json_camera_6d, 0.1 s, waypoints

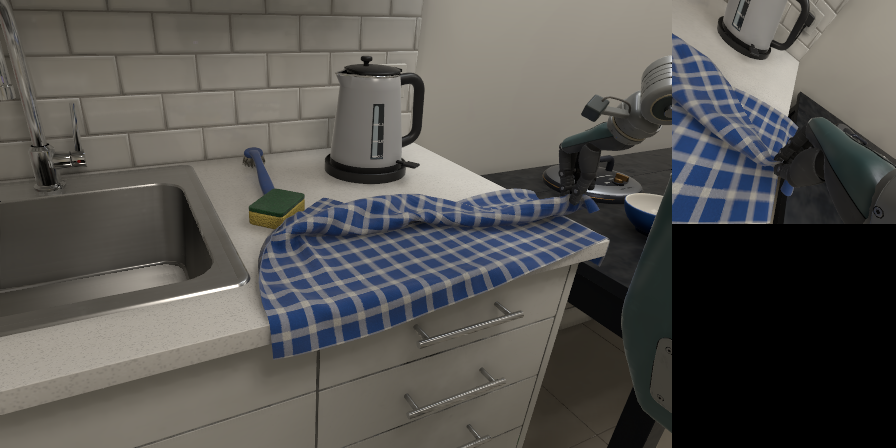R 403 -52 808, -4 90 44, -28 -44 86, 0, tips 13 37 125, 20 50 125, 3 49 125, -13 47 122, -28 49 109. Camera 354, 3 -90 -44
{"arm": {"position": [0.403, -0.052, 0.808], "rotation": [-0.960, 0.087, -0.266, -0.276, -0.437, 0.856], "gripper": 0.000, "thumb": [0.013, 0.037, 0.125], "index": [0.020, 0.050, 0.125], "middle": [0.003, 0.049, 0.125], "ring": [-0.013, 0.047, 0.122], "little": [-0.028, 0.049, 0.109]}}

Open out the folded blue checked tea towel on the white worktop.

{"arm": {"position": [0.412, -0.014, 0.806], "rotation": [-0.958, 0.091, -0.273, -0.285, -0.427, 0.858], "gripper": 0.001, "thumb": [0.017, 0.060, 0.117], "index": [0.020, 0.039, 0.121], "middle": [0.005, 0.044, 0.123], "ring": [-0.012, 0.048, 0.122], "little": [-0.028, 0.049, 0.109]}}
